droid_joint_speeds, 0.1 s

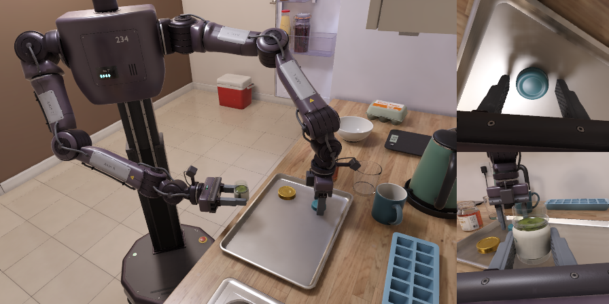R joints 28 -5 -72 57 2 19 -154, 471 305 88, 38 93 0, 93 -38 0, 42. L joints 83 57 -119 55 -58 16 -17, 496 537 19, 0 0 -100, 94 -35 0, 61. Torso joints 884. Camera 1154 148 684, -83 15 -53, 22 97 -7

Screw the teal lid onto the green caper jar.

[0.00, 0.00, 0.00, 0.00, 0.00, 0.00, 0.00, 0.71, 0.01, 0.03, 0.00, 0.04, 0.00, -0.02, 0.00, 0.81, 0.000]
